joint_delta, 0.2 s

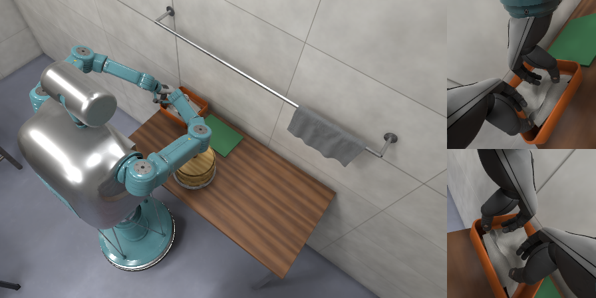R joints 75 6 -94 70 48 -56 54, 535 44 68, -10 -3 -99, 92 39 -10, 30, tips 15 24 125, 21 69 126, 4 69 125. L joints 80 35 -102 95 44 -52 64, 527 130 74, -6 2 -100, -96 27 6, 26, tips 15 -26 125, 21 -67 126, 4 -68 125. Torso joints 367. Base. Camera -149 -666 1372, 42 27 -87, 61 -79 6

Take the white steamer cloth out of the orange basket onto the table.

R518509507536494473513500t500500500i500500500m500500500 L520503509510540477485503t500502500i500498500m500499500 B500500500
